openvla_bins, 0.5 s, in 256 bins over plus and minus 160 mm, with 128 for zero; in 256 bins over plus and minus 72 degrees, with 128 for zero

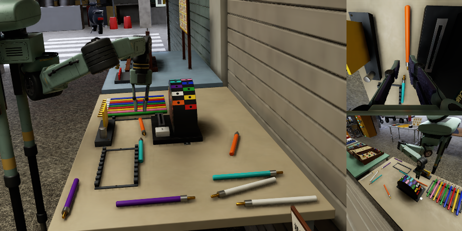R -132 -36 1618, -4 98 20, 99 1 13, 22. Base. Camera 1351, -4 -95 -30

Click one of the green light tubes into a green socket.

102 111 222 129 183 139 47 128 128 128
